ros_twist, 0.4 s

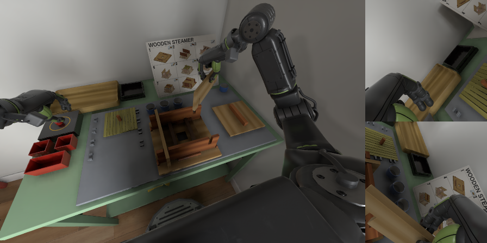R 489 -268 238, 12 -13 -98, 77 64 1, 7, tips 15 35 125, 24 57 125, 6 57 125, -10 43 56, -22 42 51. L 521 270 194, 34 3 -94, -90 32 -31, 27, tips 15 -26 124, 23 -67 125, 6 -68 125, -10 -40 66, -22 -39 59. Base. Head -19 51. Camera 95 -25 521, 60 -21 -77, -33 -94 0

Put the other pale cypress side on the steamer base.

right_twist: {linear: {x: -0.087, y: 0.046, z: -0.002}, angular: {x: 0.00, y: 0.01, z: 0.69}}
right_gripper: {position: 0.000}
right_thumb: {thumb_x: 0.000, thumb_y: -0.003, thumb_z: 0.000}
right_index: {index_x: 0.002, index_y: 0.000, index_z: 0.002}
right_middle: {middle_x: 0.000, middle_y: 0.000, middle_z: 0.000}
right_ring: {ring_x: 0.000, ring_y: 0.000, ring_z: 0.000}
right_little: {little_x: 0.000, little_y: 0.000, little_z: 0.000}
left_twist: {linear: {x: 0.000, y: 0.000, z: 0.000}, angular: {x: 0.00, y: 0.00, z: 0.00}}
left_gripper: {position: 0.027}
left_thumb: {thumb_x: 0.000, thumb_y: 0.000, thumb_z: 0.000}
left_index: {index_x: 0.000, index_y: 0.000, index_z: 0.000}
left_middle: {middle_x: 0.000, middle_y: 0.000, middle_z: 0.000}
left_ring: {ring_x: 0.000, ring_y: 0.000, ring_z: 0.000}
left_little: {little_x: 0.000, little_y: 0.000, little_z: 0.000}
cmd_vel: {linear: {x: 0.000, y: 0.000}, angular: {z: 0.000}}
head: {pan: 0.00, tilt: 0.00}
